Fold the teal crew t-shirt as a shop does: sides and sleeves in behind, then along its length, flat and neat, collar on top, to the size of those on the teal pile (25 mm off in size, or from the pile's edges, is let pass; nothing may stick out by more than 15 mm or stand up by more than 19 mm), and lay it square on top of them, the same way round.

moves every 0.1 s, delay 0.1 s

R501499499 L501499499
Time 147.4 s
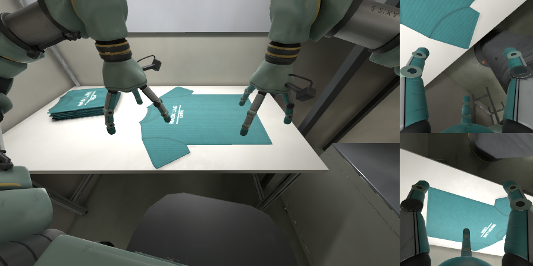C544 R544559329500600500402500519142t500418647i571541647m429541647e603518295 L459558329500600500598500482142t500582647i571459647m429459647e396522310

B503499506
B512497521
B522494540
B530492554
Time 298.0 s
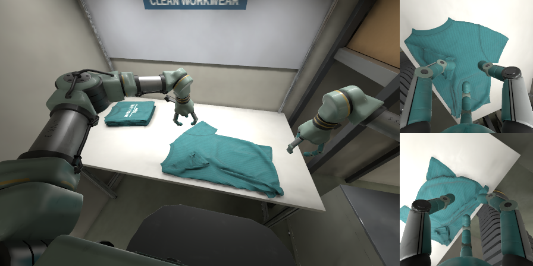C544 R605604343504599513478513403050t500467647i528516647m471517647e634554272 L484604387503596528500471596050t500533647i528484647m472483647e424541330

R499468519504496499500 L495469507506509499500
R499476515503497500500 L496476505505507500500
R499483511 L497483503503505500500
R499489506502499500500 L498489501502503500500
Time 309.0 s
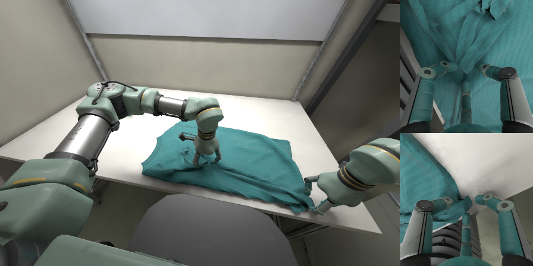C544 R598620291499600500531500405040t500472647i524514647m476514647e646558240 L508618330500600499469500595040t500528647i524486646m475486647e438552335

hold
R499500500500499500500
hold
hold
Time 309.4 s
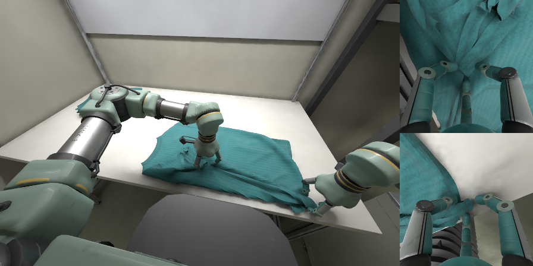C544 R598621291500600500533500406040t500472647i524514647m476514647e646558240 L508620330500600500467500594040t500528647i524486646m476486647e439553335

hold
R501498497
R503498495t500501500i499499500m501499500 Lt500499500m501501500
R505498494i499500500 Li499500500
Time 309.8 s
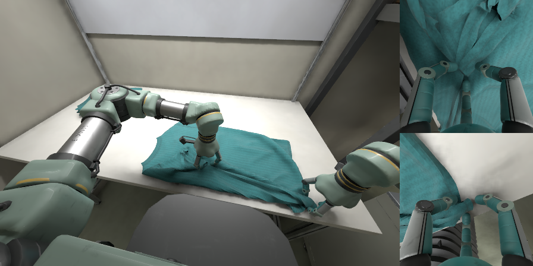C544 R599621290500600500533500406039t500472647i523513647m476514647e647558239 L508620330500600500467500594039t500527647i524486646m476486647e439553335

R505498494m501500500
hold
R501498497 L499499499500499499500
hold
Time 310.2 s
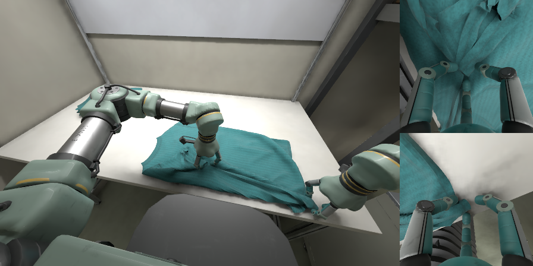C544 R600621289499600500533500406038t500473647i523514647m477514647e647558237 L508620330500600500467500594038t500527646i523486646m476487647e438553335

Lt500498500i498501500m502501500
Rt500508497i491494496m509494496 L498499499500500500500t500492498i491505497m510505496
Rt500515494i482489491m518489491 Lt500485494i482511491m520511490
Rt500519492i477486487m523486487 Lt500481492i478513488m523513487
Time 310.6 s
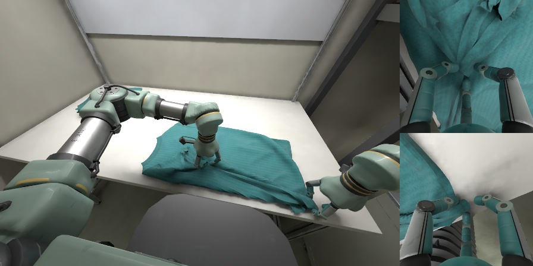C544 R600621289499600500533500406022t500480644i516509643m484509643e647558237 L508620330500600500467500594021t500519644i516491644m485491643e438553335

Rt500512495i485491492m515491492 L499499500t500490496i488507494m513507494
Rt500509497i490494495m510494495 Lt500496499i495503499m504503499
Rt500505499i495498499m505497499 Lt500499501i499500502m501500502
Rt500502500i498500501m502499501 Lt500501502i502499503m498499503
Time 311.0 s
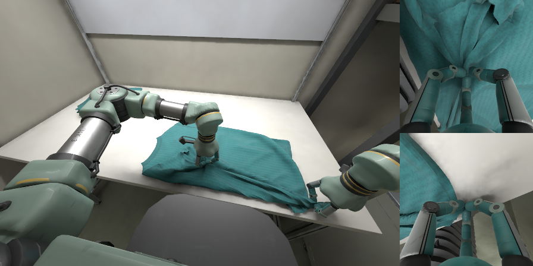C544 R600621289500600500533500406002t500488642i506503639m494504639e647558237 L508620330500600500467500594004t500512642i508496641m493496640e438553335

Rt500507498i493497498m507496498 Lt500496499i496502499m504502499
Rt500506499i495498499m505497499 Lt500497499i497501499m503502499
Rt500512495i488493493m512493493 Lt500491497i490505495m510506495
Rt500513494i487493492m513492492 Lt500489495i487507492m513507492
Rt500520488i479488483m521486483 Lt500481489i478512483m521512483
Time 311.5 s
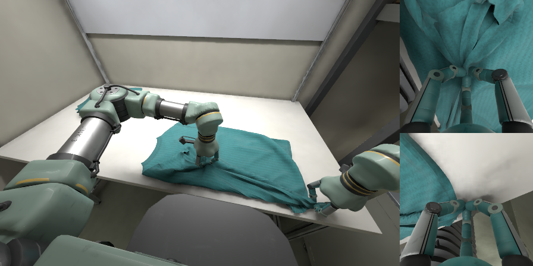C544 R600621289500600500533500406000t500489644i505503642m495505642e647558237 L508620330500600500467500594001t500510644i507496642m494496642e438553335

Rt500521486i477487481m523485481 Lt500478485i474515478m526515478
Rt500524485i475485478m525484478 Lt500477485i473515477m527516477
Rt500524484i475485477m526484477 Lt500477484
Ri474485477 Li473515476m527516476
Rm526483476
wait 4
R500498500 L499497499
R500496500 L499495499
R501492500 L499492499
R503488500 L500489500
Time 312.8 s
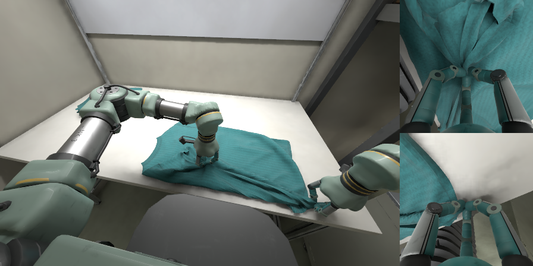C544 R601621289499600500533500406000t500489644i505503642m495505642e647557236 L508619330500600500467500594001t500510643i507496642m494496642e438552335

R505485501 L500485501
R506483503 L501483503
R507484505 L502483505
R508485508 L503485507
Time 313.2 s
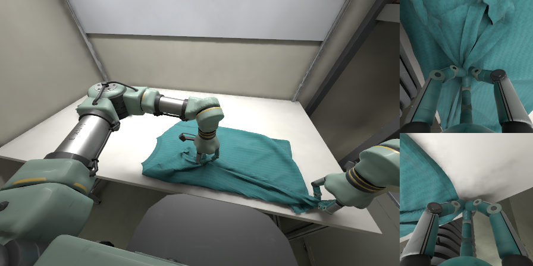C544 R603615290499600500533500406000t500489644i505503642m495505642e647556236 L508614331500600500467500594001t500510643i507496642m494496642e438549335

R509487511 L504487508
R509489513 L505489509
R508491513 L505491509
R507493511500500499500t500525483 L504493509
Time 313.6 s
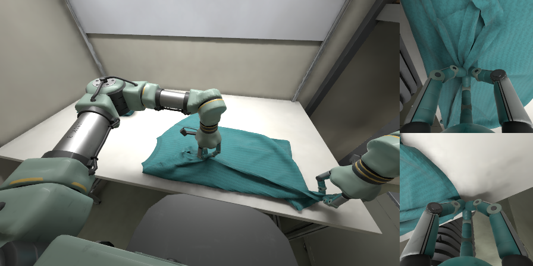C544 R606612294499600500533500406000t500489644i505503642m495505642e647555237 L510611334500600500467500594001t500510643i507496642m494496642e440546335

R505495509 L503495507
R503497506 L502497505
R501498503
hold
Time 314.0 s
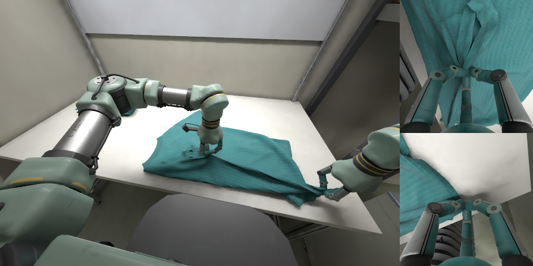C544 R608611297500600500533500406000t500489644i505503642m495505642e647554239 L511610337500600500467500594001t500510643i507496642m494496642e441546335

hold
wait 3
R500498500 L498498496
R500498502 L497498493
R500498505 L496498488
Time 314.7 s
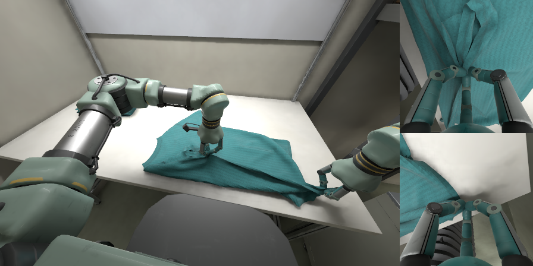C544 R608611297500600500533500406000t500489644i505503642m495505642e647554239 L511610336500600500467500594001t500510643i507496642m494496642e441546335

R500498507 L495498483
R501498510 L494499479
R501499512 L493501476
R501501514 L493504478
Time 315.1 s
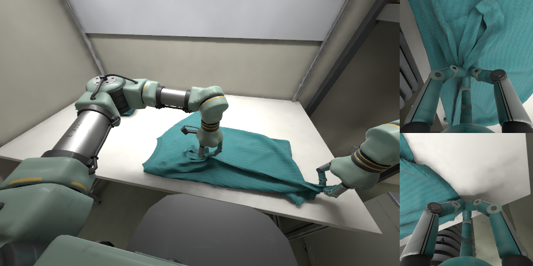C544 R608611301500600500533500406000t500489644i505503642m495505642e646554241 L510610330500600500467500594001t500510643i507496642m494496642e440546335

R502502514 L494507482
R502504513 L496510488
R501505513 L497512492
R501507512 L498513497
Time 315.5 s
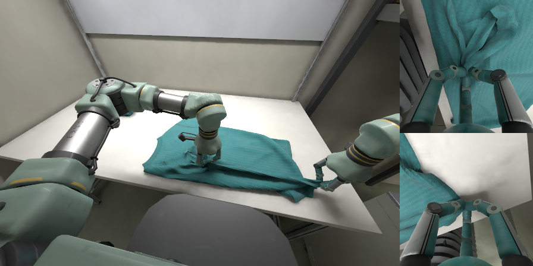C544 R609612305500600500533500406000t500489644i505503642m495505642e645555245 L509612326500600500467500594001t500510643i507496642m494496642e439549335

R501508511 L498513502
R500509509 L499512507
R500510508e498500509 L500511509
R500509506e498501507 L501508509
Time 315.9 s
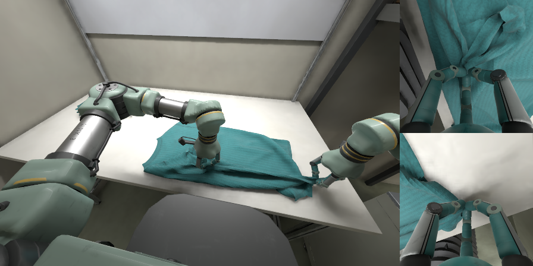C544 R610616309500600500533500406000t500489644i505503642m495505642e645556248 L508617326500600500467500594001t500510643i507496642m494496642e439552335

R500508505 L501506509
R499506503 L500503507
R499504502 L500501505
hold
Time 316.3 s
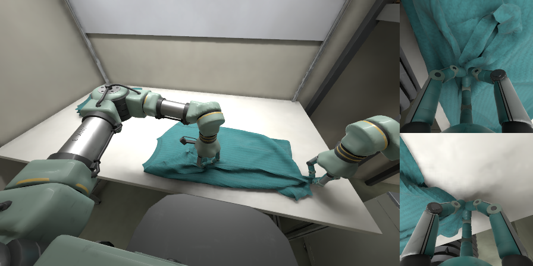C544 R610619310500600500533500406000t500489644i505503642m495505642e644557249 L509619329500600499467500594001t500510643i507496642m494496642e439553335

R499499500
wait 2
Lt500479487i476514480m524514480
Lt500493495i490506493m510506493
Lt500509501i508495502m491495502
Lt500515503i515491504m484491504
Lt500516504i517489505m482489505
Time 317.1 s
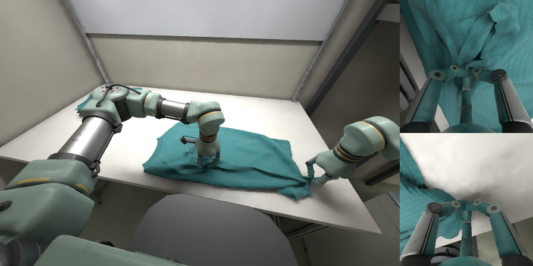C544 R610619311500600500533500406000t500489644i505503642m495505642e644557249 L509619330500600500467500594007t500514643i509495642m491495642e439552335

Lt500509503i511493504m489493504
Li504498501m496498501
Lt500499500
hold
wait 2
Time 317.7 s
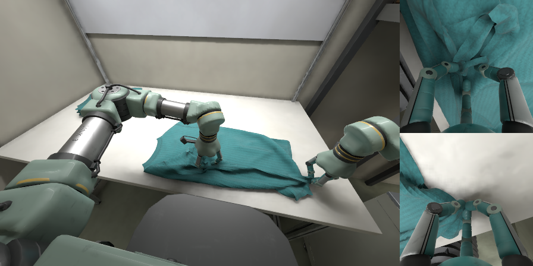C544 R610619311500600500533500406000t500489644i505503642m495505642e644557249 L509619330500600500467500594035t500525647i522488646m478487646e439552335

hold
L499496499t500503499i503499500m498499500
L498492500
L496485502t500502500
L493480504
L487476509
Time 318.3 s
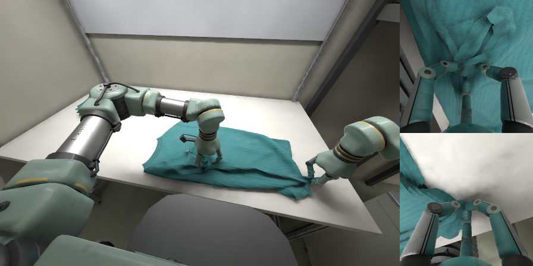C544 R610619311500600500533500406000t500489644i505503642m495505642e644557249 L508616331500600500467500594040t500528647i524487646m476486646e438550335

L481475515
L474478521
L470483525
L467489527
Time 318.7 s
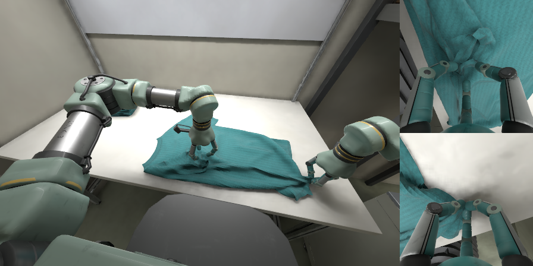C544 R610619311500600500533500406000t500489644i505503642m495505642e644557249 L500608338500600500467500594040t500528647i524486646m476486646e431545333

L467495528
L469500526501500500500
L473504522
L480506516
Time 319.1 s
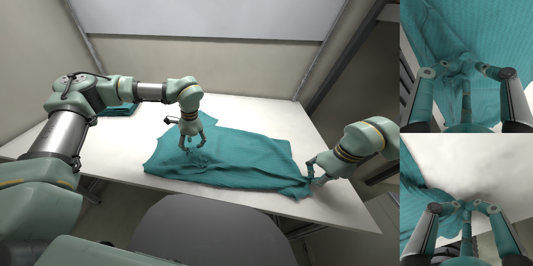C544 R610619311500600500533500406000t500489644i505503642m495505642e644557249 L490608346500600500467500594040t500528647i524486646m476486646e422544331

L486507510
L492506505
L496504502
hold
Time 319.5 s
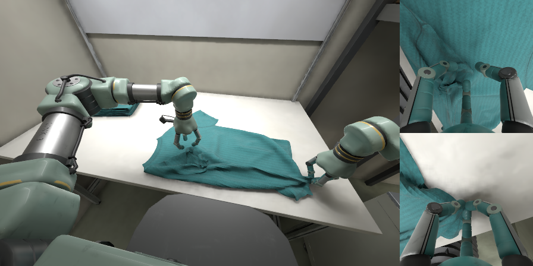C544 R610619311500600500533500406000t500489644i505503642m495505642e644557249 L488610349500600500467500594040t500528647i524486646m476486646e420545330

hold
hold
L499501499
L500503499
L501507498
